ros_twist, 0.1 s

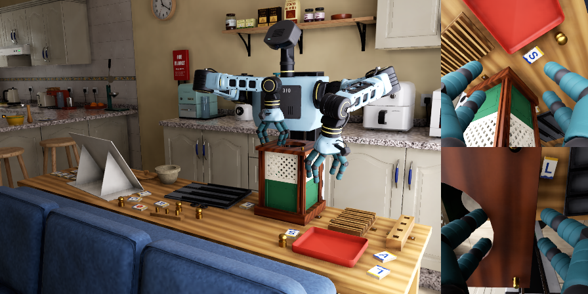R 303 69 269, -1 2 -100, 1 -100 -2, 53, tips 19 -35 131, 19 35 131, -19 35 131, -19 -35 131. L 504 360 227, -13 -17 -98, 82 -57 -1, 63, tips 18 38 131, 19 -41 131, -19 -41 132, -19 41 132. Base. Camera 1605 786 556, -78 -59 -20, -60 80 -2

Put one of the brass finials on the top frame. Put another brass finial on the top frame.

right_twist: {linear: {x: 0.010, y: -0.004, z: 0.118}, angular: {x: -0.01, y: 0.01, z: -0.04}}
right_gripper: {position: 0.051}
right_thumb: {thumb_x: 0.000, thumb_y: 0.030, thumb_z: 0.004}
right_index: {index_x: 0.000, index_y: -0.023, index_z: 0.004}
right_middle: {middle_x: 0.000, middle_y: -0.023, middle_z: 0.004}
right_ring: {ring_x: 0.000, ring_y: 0.022, ring_z: 0.004}
left_twist: {linear: {x: 0.072, y: -0.131, z: -0.170}, angular: {x: 0.20, y: -0.13, z: -0.22}}
left_gripper: {position: 0.044}
left_thumb: {thumb_x: 0.000, thumb_y: 0.000, thumb_z: 0.000}
left_index: {index_x: 0.000, index_y: 0.037, index_z: 0.000}
left_middle: {middle_x: 0.000, middle_y: 0.029, middle_z: 0.000}
left_ring: {ring_x: 0.000, ring_y: -0.029, ring_z: 0.000}
cmd_vel: {linear: {x: 0.000, y: 0.000}, angular: {z: 0.00}}
